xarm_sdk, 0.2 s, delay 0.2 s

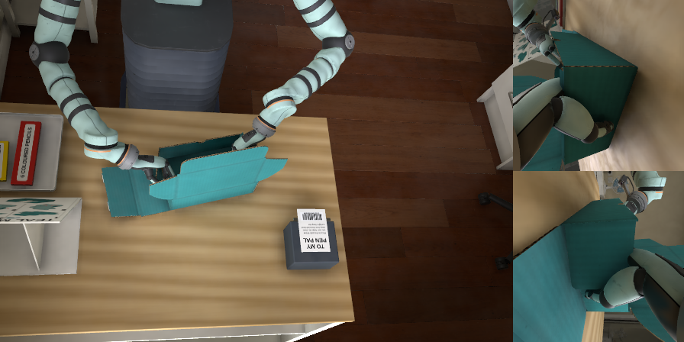R 571 -35 24, 56 36 -74, -24 93 27, 0, tips 13 33 104, 18 41 105, 4 45 105. L 509 181 24, 56 14 -82, -19 98 4, 5, tips 13 -27 103, 17 -45 102, 4 -45 103. Base. Camera 1066 -64 1221, -40 21 -89, 7 98 19
right.set_servo_cartesian([570.9, -34.9, 23.8, 160.0, 37.6, -178.1])
right.set_gripper_position(0)
right.move_thumb(13.5, 32.6, 104.0)
right.move_index(17.8, 41.1, 105.2)
right.move_middle(4.2, 44.8, 105.1)
left.set_servo_cartesian([509.0, 181.1, 23.5, 176.9, 35.0, -170.9])
left.set_gripper_position(55)
left.move_thumb(12.9, -26.9, 103.3)
left.move_index(16.7, -44.7, 102.1)
left.move_middle(3.6, -44.8, 102.6)
base.move(0.0, 0.0, 0.0)

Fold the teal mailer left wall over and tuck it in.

right.set_servo_cartesian([572.2, -34.6, 18.9, 159.6, 38.0, -178.1])
right.move_thumb(21.6, 59.6, 90.0)
right.move_index(15.3, 21.0, 94.2)
right.move_middle(4.2, 37.5, 101.4)
left.set_servo_cartesian([509.6, 184.5, 18.4, 178.3, 36.1, -171.4])
left.set_gripper_position(0)
left.move_thumb(17.2, -63.7, 83.0)
left.move_index(16.8, -28.6, 94.8)
left.move_middle(4.1, -35.4, 99.2)
